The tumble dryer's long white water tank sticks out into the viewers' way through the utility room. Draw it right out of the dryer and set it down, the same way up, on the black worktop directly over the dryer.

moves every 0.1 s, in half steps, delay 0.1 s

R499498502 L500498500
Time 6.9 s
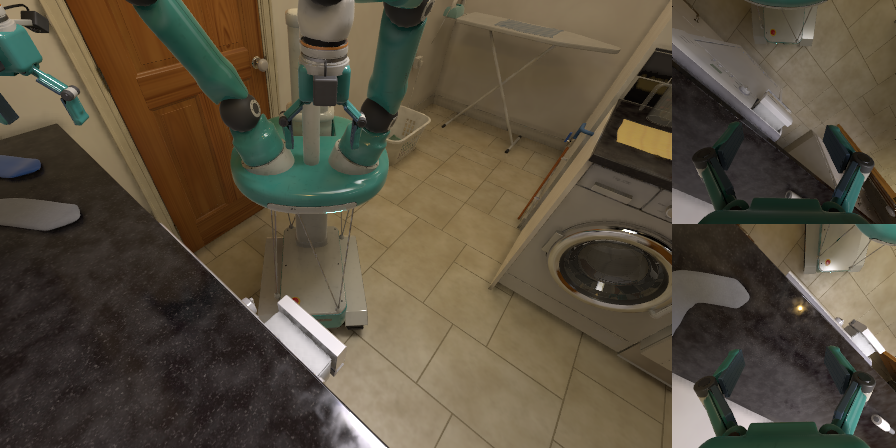C546 R385566368500600500600500506096e407525433 L498569363500600500600500506096e536526422

L500506496500496500500
L500518485500490500492
L498534471500482500500
L496550460500474500486
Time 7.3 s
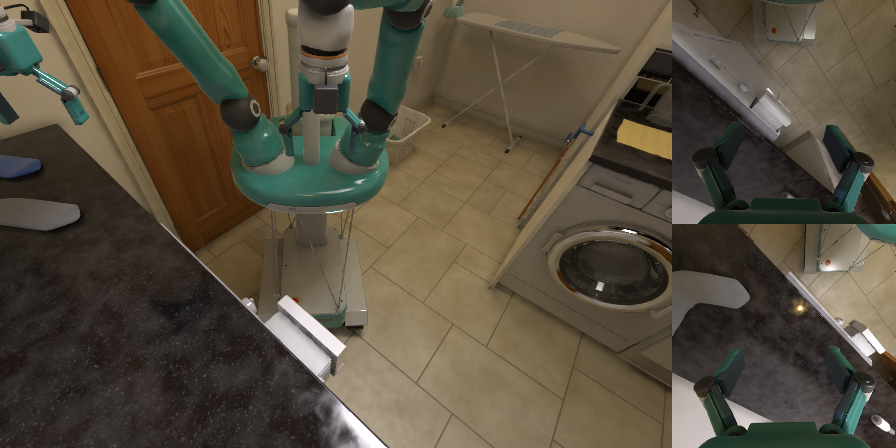C546 R385566368500600500600500506096e407525434 L498572360500600500599500512096e536526421

L496560451500470500500
L497564447500468500488
L497566447500466500500
L497566447497466501493
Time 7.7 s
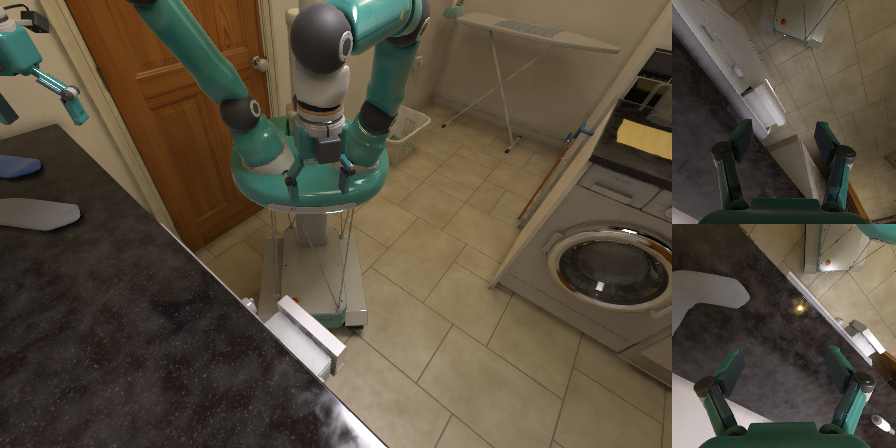C546 R385566368500600500600500506096e407525434 L497586349500600501594499534077e533531412

L496566449497466501500
L496566451498466499493
L496568455500466500500
L495568459500466500496
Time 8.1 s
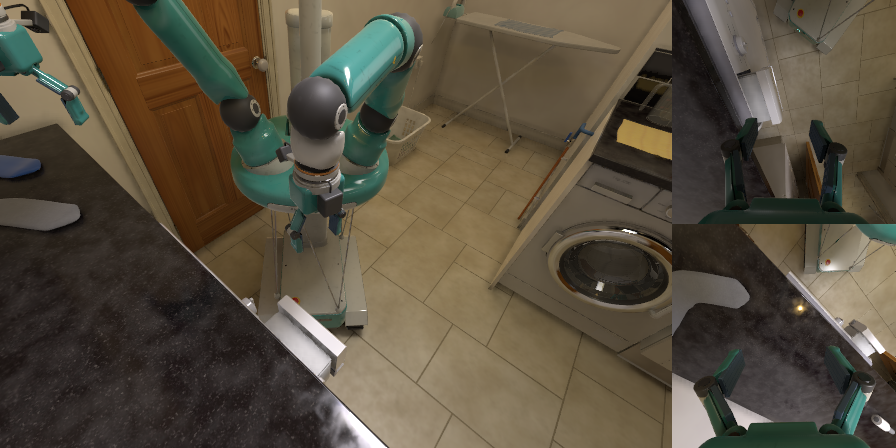C546 R385566368500600500600500506096e407525434 L496602338500600500581499558065e530540403

L496562466498470499500
L497554475497476501500
L497548480497484501500
L497550481500492500500
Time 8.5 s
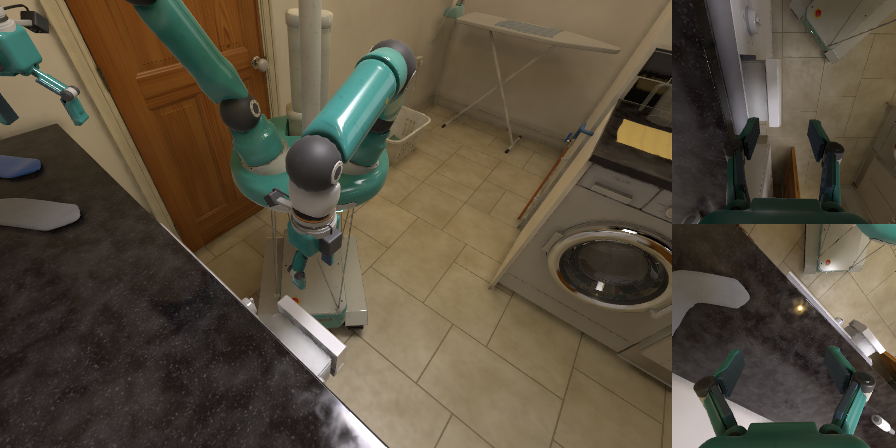C546 R385566368500600500600500506096e407525434 L495616331500600500567500574062e527548395

L497560481
L497574481
L495578485
L495578490
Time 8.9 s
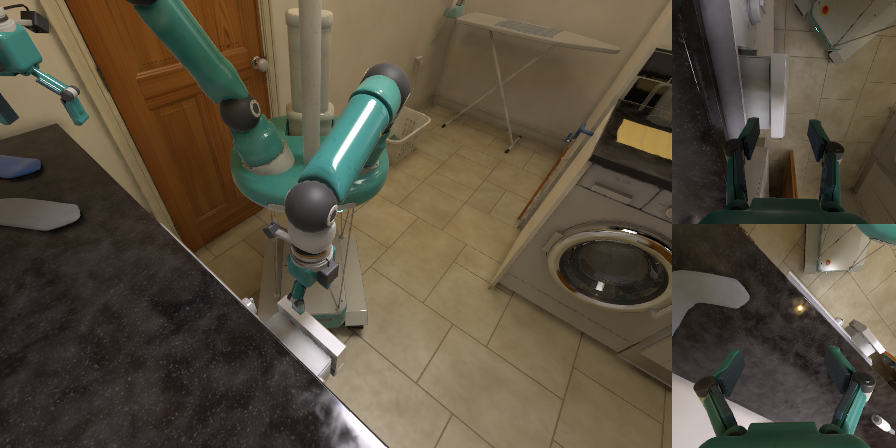C546 R385566368500600500600500506096e407525434 L494631326500600501566499575062e525556390

L497568492
L497550497
L498526499
hold
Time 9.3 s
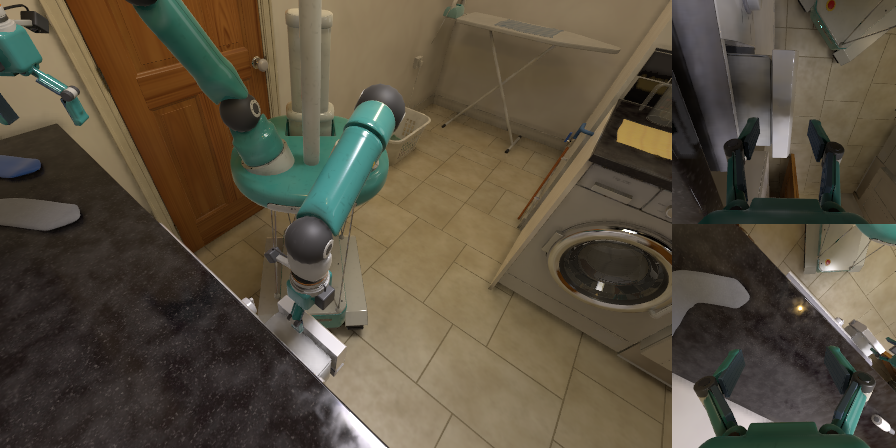C546 R385566368500600500600500506096e407525434 L494645325500600501566499575062e524563386

hold
hold
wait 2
L499494502
hold
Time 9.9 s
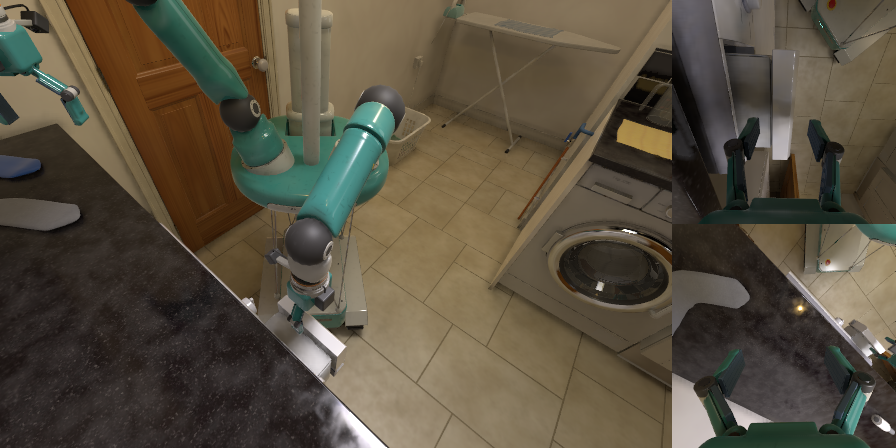C546 R385566368500600500600500506096e407525434 L494645325500600500566500575062e524564386

hold
L502500501
L503514499
L503530497
L503534497
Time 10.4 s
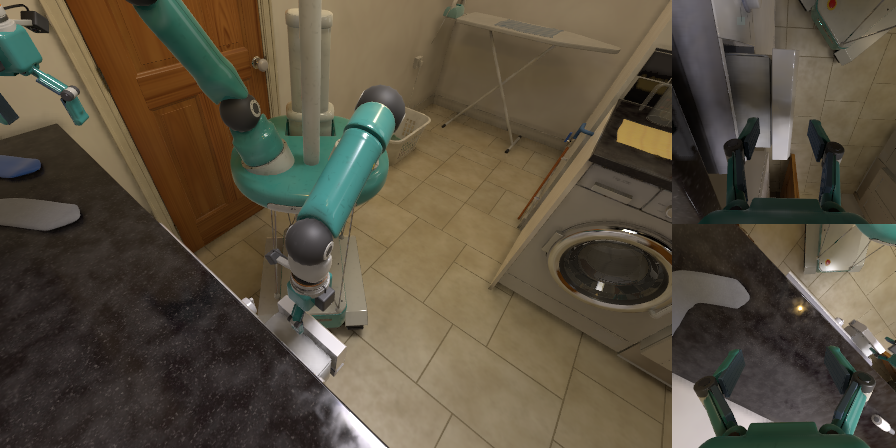C546 R385566368500600500600500506096e407525434 L494646325500600500566500575062e524564385

L501530498
L499528502
L499522502
L499512502
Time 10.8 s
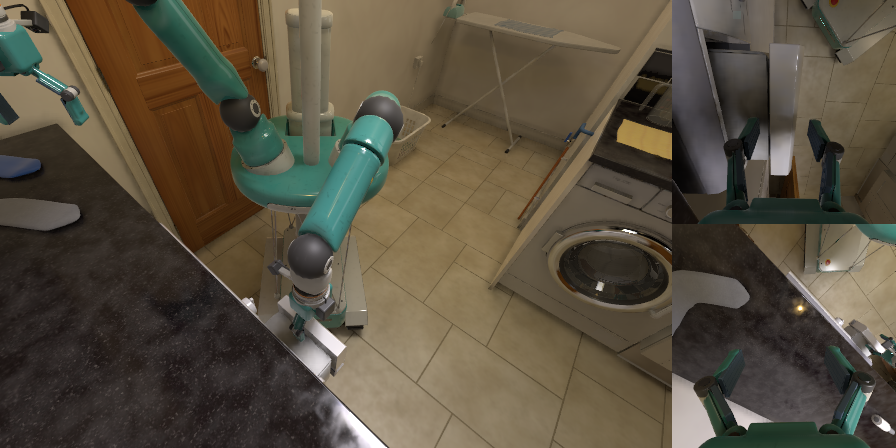C546 R385566368500600500600500506096e407525434 L494654324500600500566500575062e524568384

hold
hold
L500496500500500500460
L500496500500500500460
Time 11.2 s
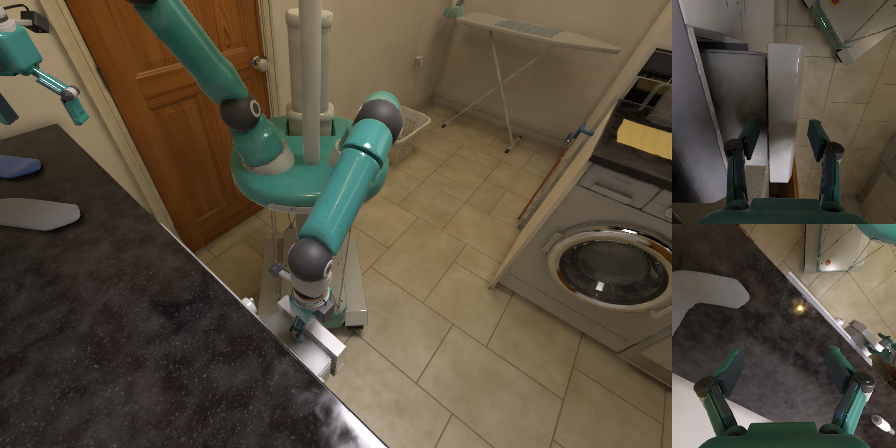C546 R385566368500600500600500506096e407525434 L494656324500600500566500575062e524569383

L500498500500500500460
L499498502500500500460
L501498503500500500460
L501500503500500500464
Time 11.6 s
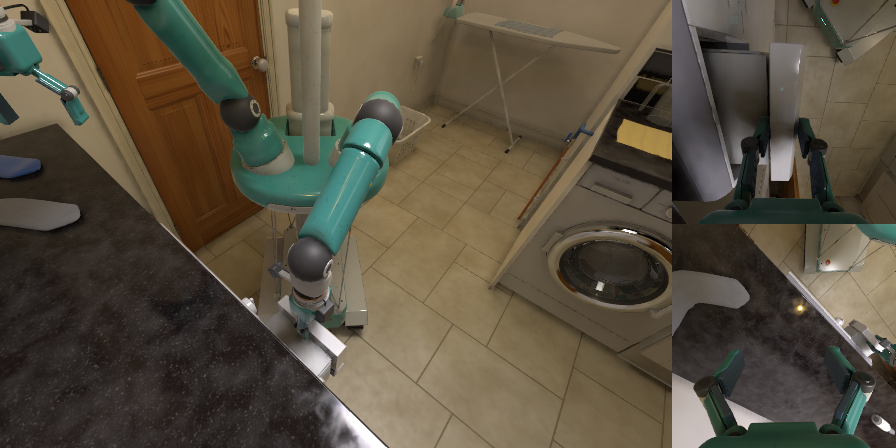C546 R385566368500600500600500506096e407525434 L494656324500600500566500575034e524569383

L503500503
L513498516500500500500
L527496530
L542492547499500502500
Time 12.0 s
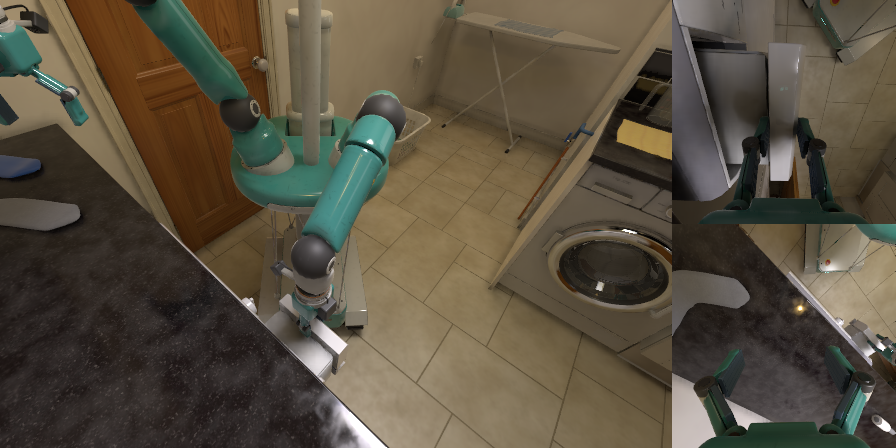C546 R385566368500600500600500506096e407526433 L497656327500600500566501575034e527565385

L554488560
R501496503 L556484565497500501500
L557484568
L560484571497500503500
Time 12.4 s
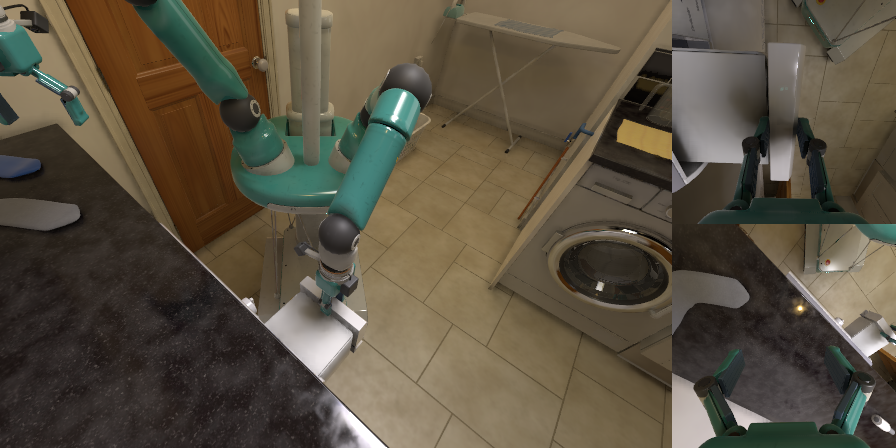C546 R385566368500600500600500506096e407526433 L507655339500600499566501575034e535555389

L564484573
L567488576
L569492581
L570494584
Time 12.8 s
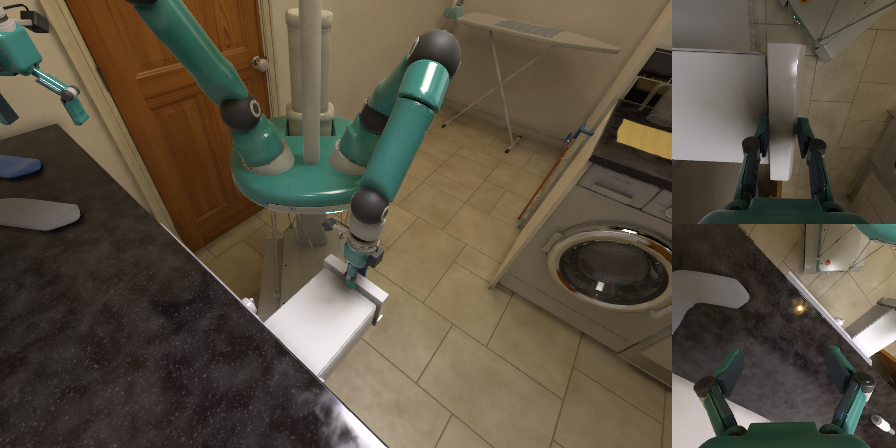C546 R385566368500600500600500506096e407526433 L522653356499600498566502575034e547544398

L571494582
L566494573
L556494565
L541494548
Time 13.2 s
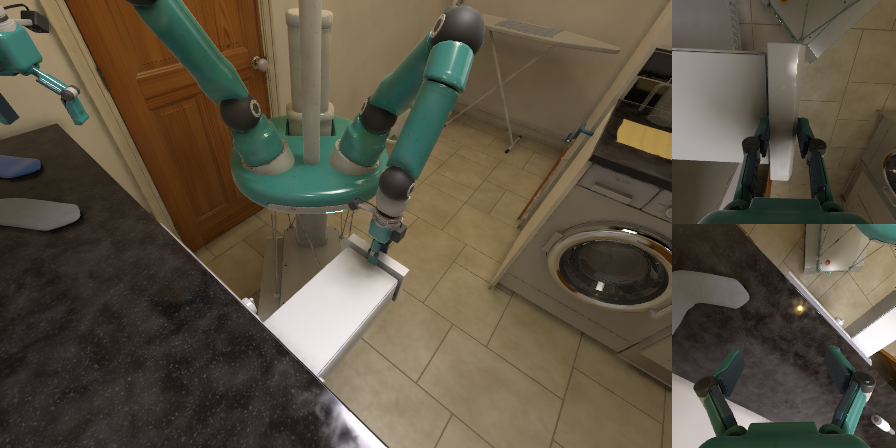C546 R385566368500600500600500506096e407526433 L537653373499600499566502575034e559537409

L527494530
L512494513497500503500
hold
hold
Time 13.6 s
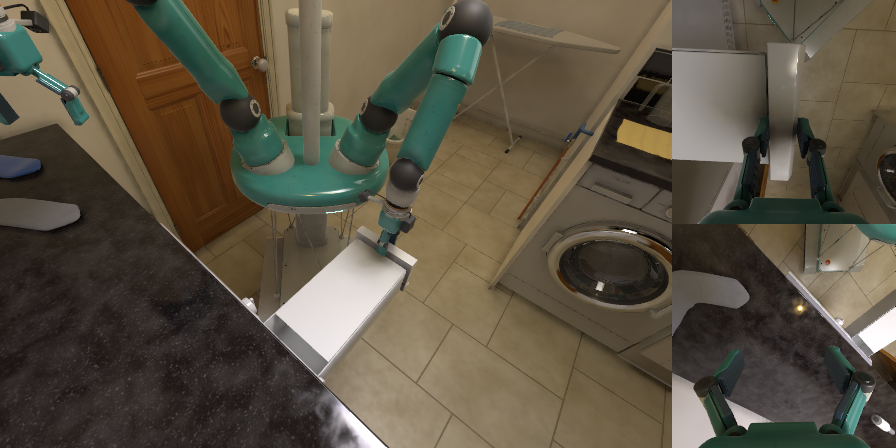C546 R385566368500600500600500506096e407525433 L542653379499600499566502575034e563535414

hold
hold
L512494513496500505500
L525494529
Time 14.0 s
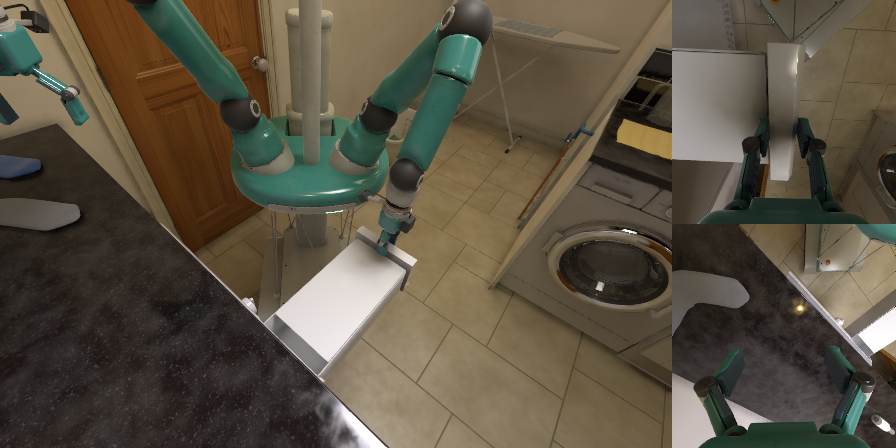C546 R385566368500600500600500506096e407525433 L542653379499600499566502575034e563535414

L541494548
L548492558
L545482554497498501500
L537470543
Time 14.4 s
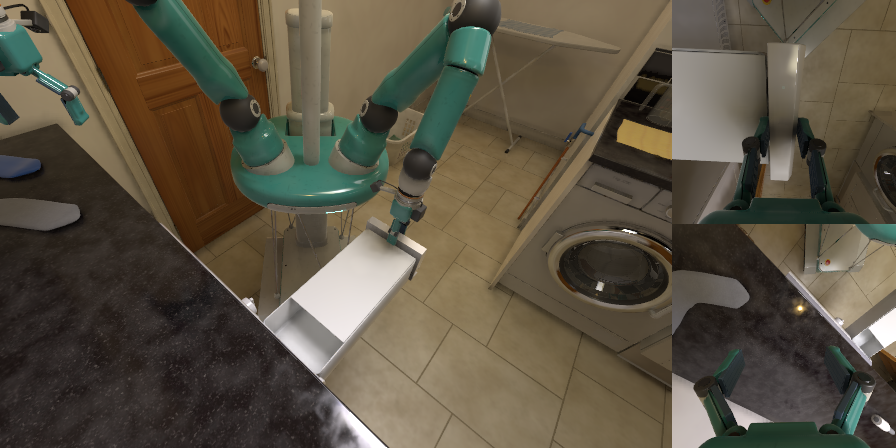C546 R385566368500600500600500506096e407526433 L552653390497600498566503575034e569533422

L524448527
L512426513
L505406504
L500394500
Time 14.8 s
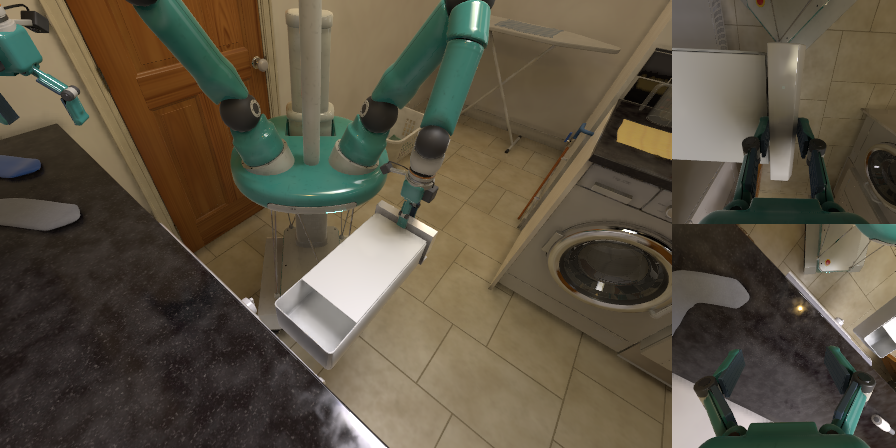C546 R385566368500600500600500506096e407525433 L556640395498600499566502575034e570526437

L498388499
L498388499
L496388499
L492390493
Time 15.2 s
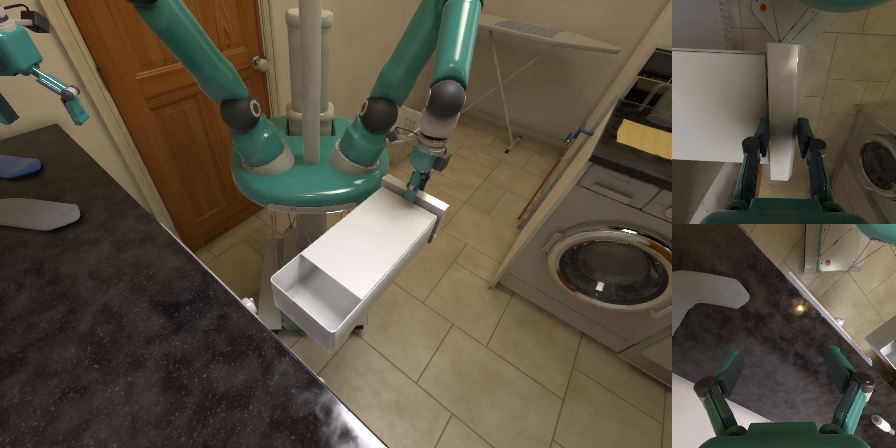C546 R385566368500600500600500506096e407525433 L556617395498600498566502575034e567522455

L481400482
L469414470
L450436457
L436456445
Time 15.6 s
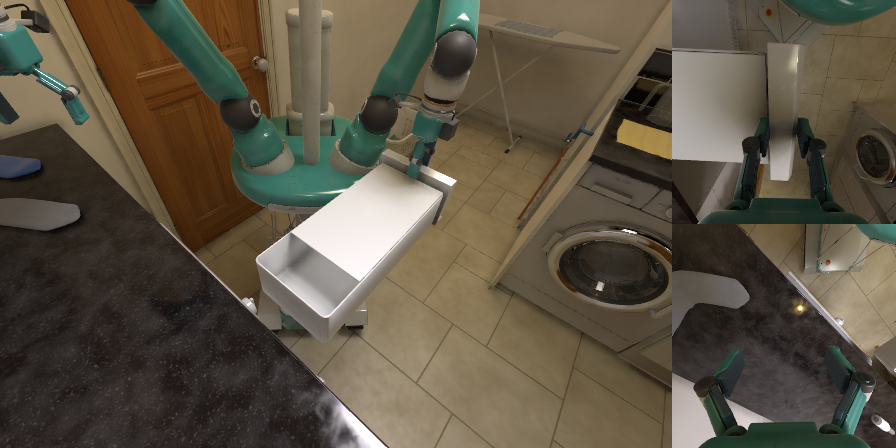C546 R385566368500600500600500506096e407525433 L551597390499600498566502575034e567522461

L427478435
L422494431
L420500430
L420500430
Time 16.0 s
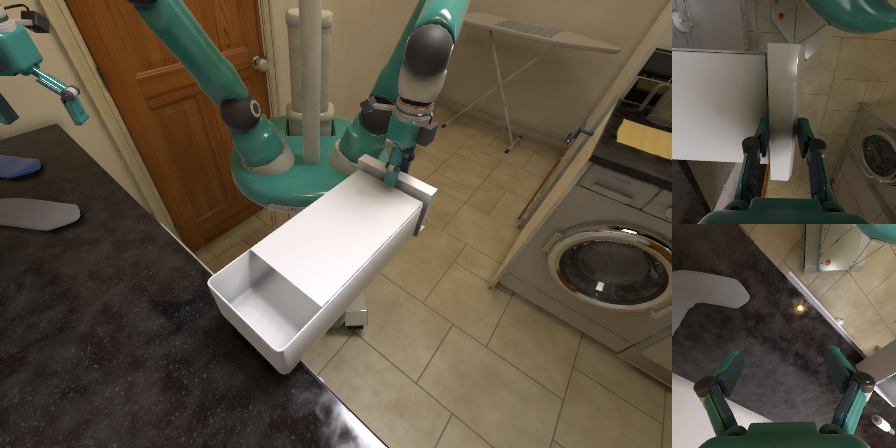C546 R385566368500600500600500506096e408525434 L535594376499600499565502576034e562521445

L418500429
L418502429
L420502430
L420500430
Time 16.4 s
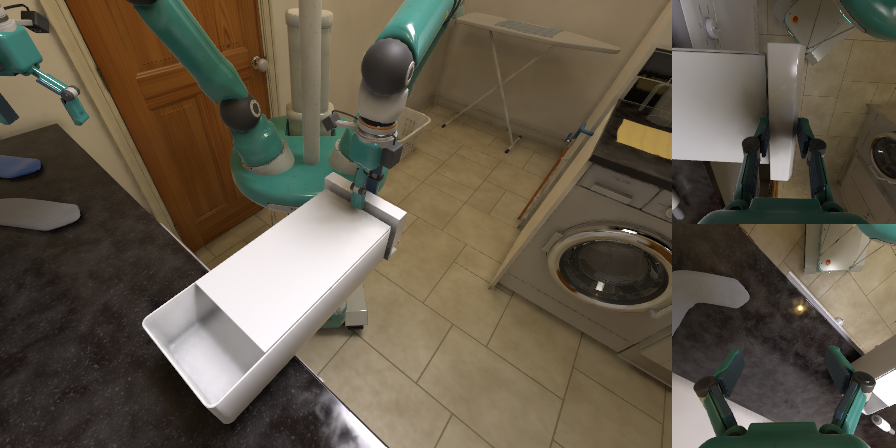C546 R385566368500600500600500506096e408525434 L517596360499600499565502576034e551524427

L420498430
L420500430
L421500428
L423500429
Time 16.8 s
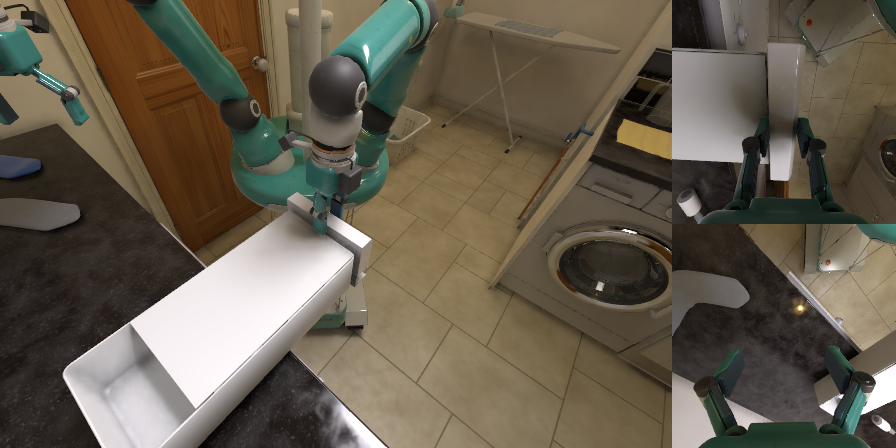C546 R385566368500600500600500506096e408525434 L497597343499600499565501576034e532536406

L431500436
L441502447
L459504462
L474504474
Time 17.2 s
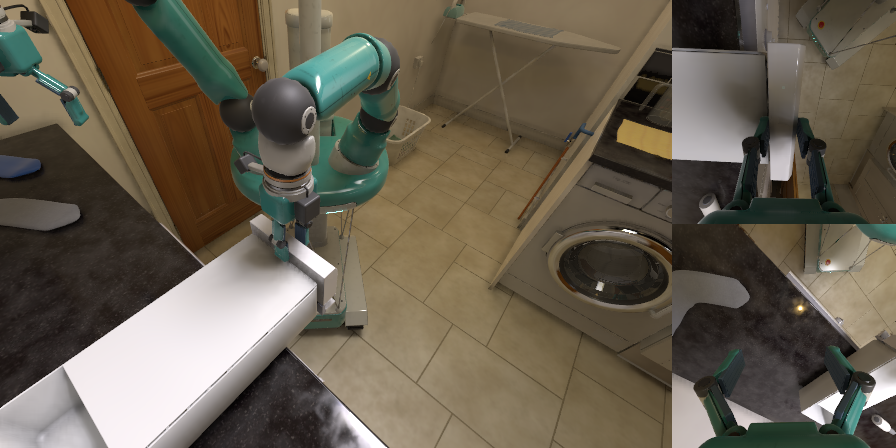C546 R385566367500600500600500506096e408525434 L485599332499600499566502575034e520548397

L481504482497500503500
L486508486
L489512489497500501500
L494510493
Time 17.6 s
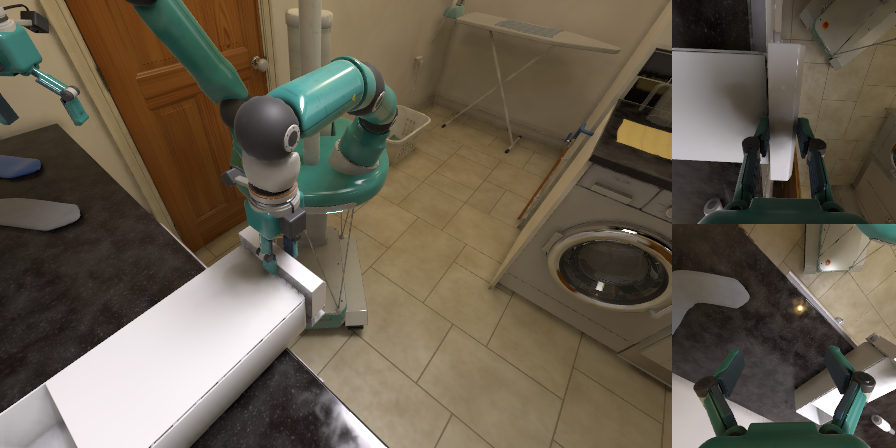C546 R385566367500600500600500506096e407525434 L481602328499600499566502575034e514556392

L497504497
L500496500
hold
hold
L500498500500500500510
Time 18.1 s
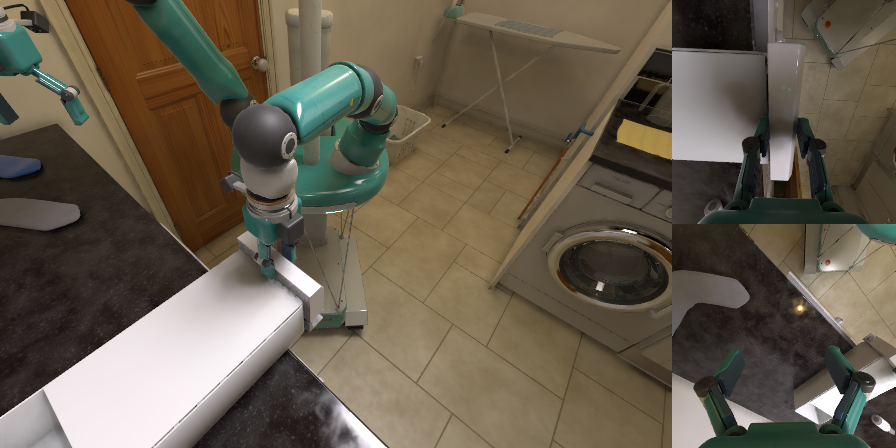C546 R385566368500600500600500506096e407525433 L481604328498600498566502575034e514558392

L500498500500500500506
hold
hold
L495498496497500503504
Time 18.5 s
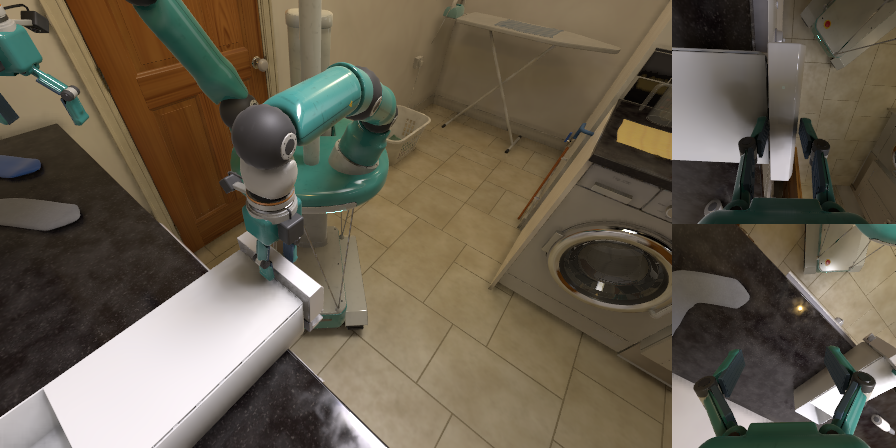C546 R385566368500600500600500506096e407525433 L481604327499600499566502575040e513558392

L486496486491500507500
L477494476484500513511
L468492466477500519500
L465490463476500523500
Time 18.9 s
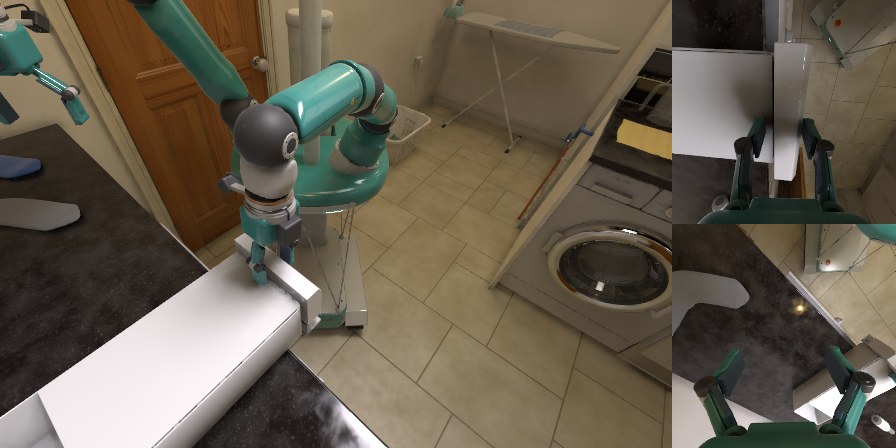C546 R385566368500600500600500506096e407525433 L478604324493599492565511575051e514556392

L465490463473500524500
L467490463473500524500
L470490467473500524500
L471492465473500524500
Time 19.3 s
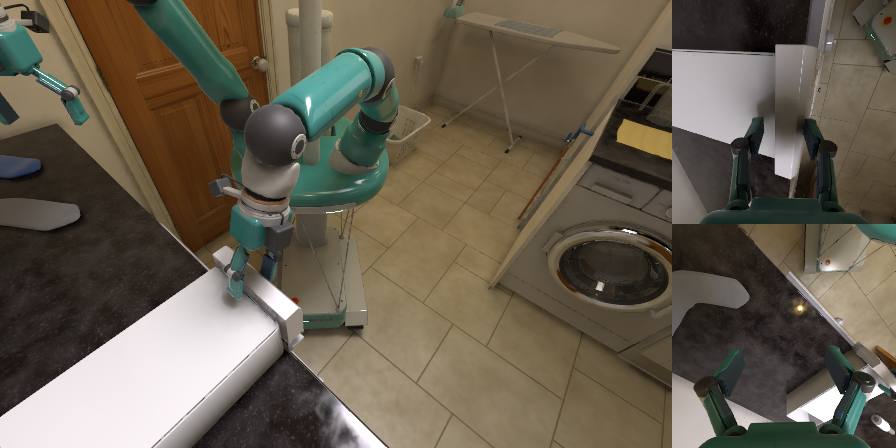C546 R385566368500600500600500506096e407525433 L471602316477593473561536570052e519551395

L469492464473500524500
L471494465474500522500
L471496469474500522500
L474496473477500519500
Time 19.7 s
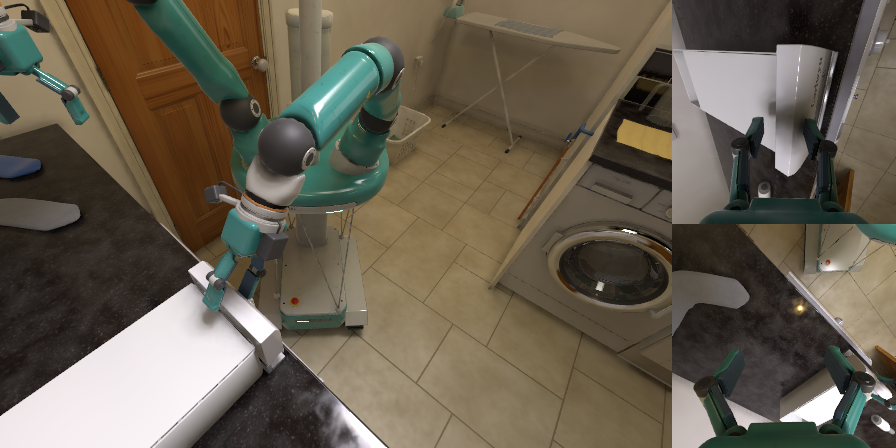C546 R385566368500600500600500506096e407525433 L465601309461581456553558561052e522547397

L480496479483500515500
L487496484487500510500
hold
hold
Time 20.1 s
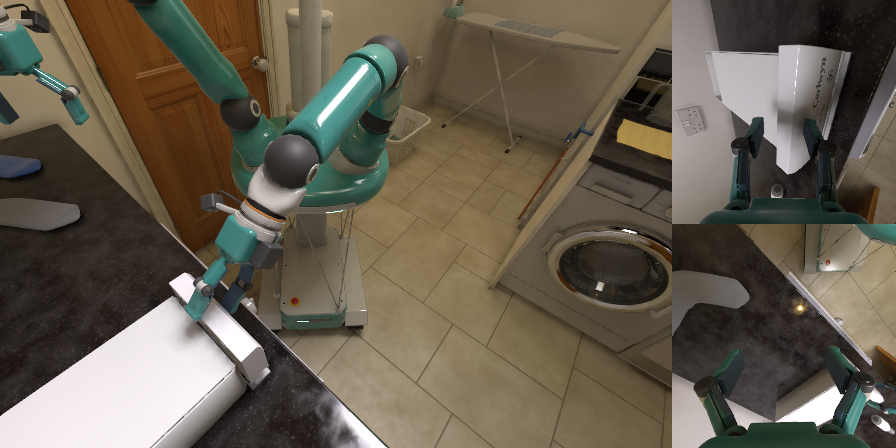C546 R385566368500600500600500506096e407525433 L460600305453570446546571553051e524547397

hold
hold
L510488513500500500504
L522476526500500500511
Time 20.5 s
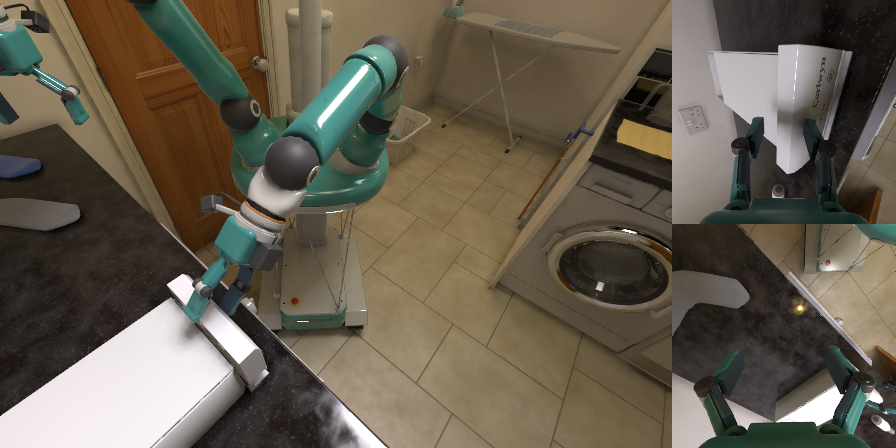C546 R385566368500600500600500506096e407525433 L460600305453570446546572552051e524547397

L539458543
L550450558500500500523
L557452568
L562458572501500498523
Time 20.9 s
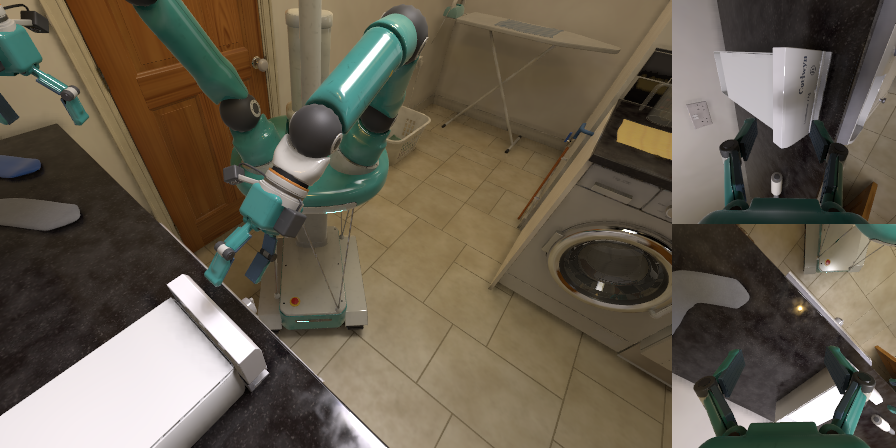C546 R385566368500600500600500506096e407525433 L470592315452569446545572552073e532537405

L562462572
L556466565502500501513
L543476549
L528484533
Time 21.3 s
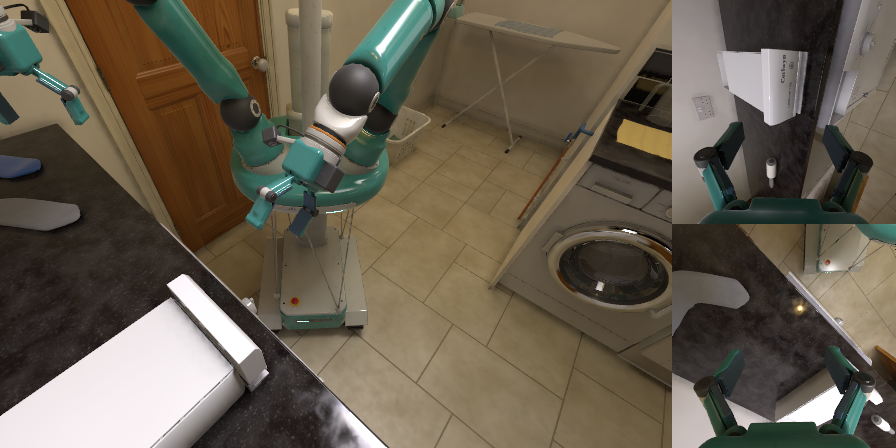C546 R385566368500600500600500506096e407526433 L482584329452569445545572552096e544527420

L513492516
hold
hold
hold
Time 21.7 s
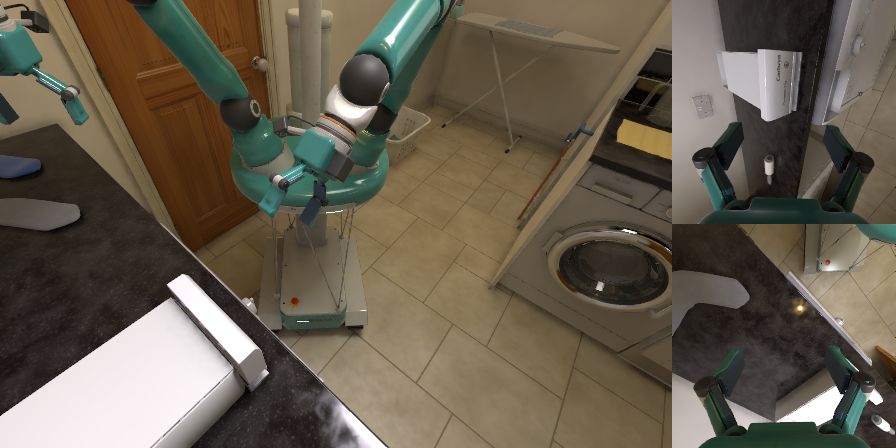C546 R385566368500600500600500506096e407525433 L485583332453569446545572553096e548525424

hold
hold
hold
hold
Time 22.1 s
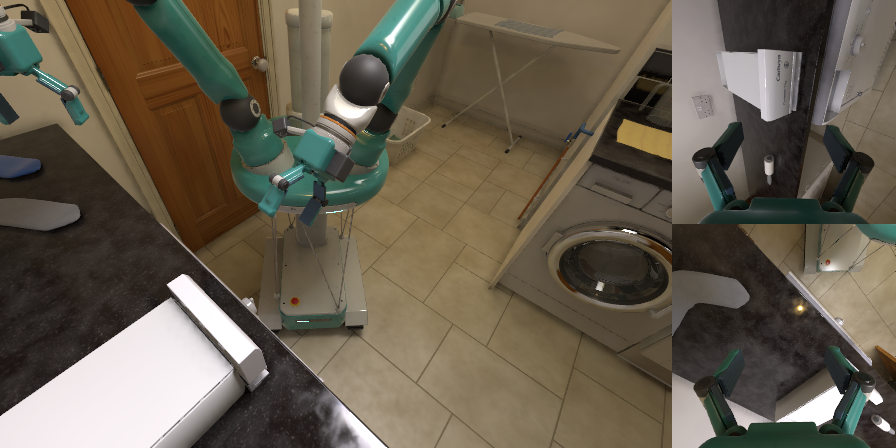C546 R385566368500600500600500506096e407525434 L485583332453570446545572553096e547525424

hold
hold
hold
hold
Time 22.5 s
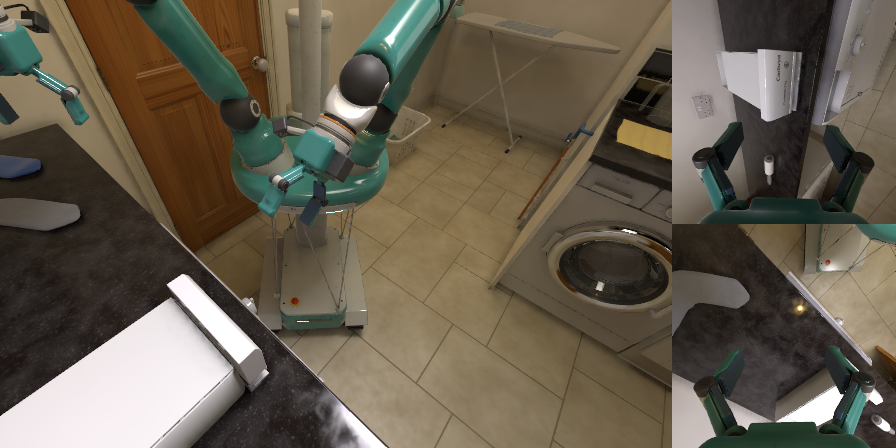C546 R385566368500600500600500506096e407525434 L485583332453570446545572553096e547525424

done
